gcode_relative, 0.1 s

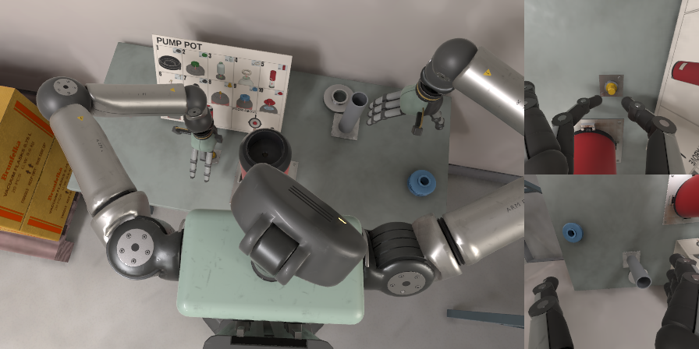R 442 -332 331, 0 0 -100, 15 99 0, 126, tips 0 -88 138, 23 86 139, 0 86 139, -23 86 139. L 440 200 67, 1 -1 -100, 98 -22 1, 28, tips 0 24 145, 23 -103 129, 0 -22 147, -23 -103 129. Base. Camera 0 15 1225, 30 1 -95, 5 -100 0

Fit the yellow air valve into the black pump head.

T2 G91 G1 X0.0 Y0.3 Z-7.3 A0.0 B0.0 C0.0 S28.3
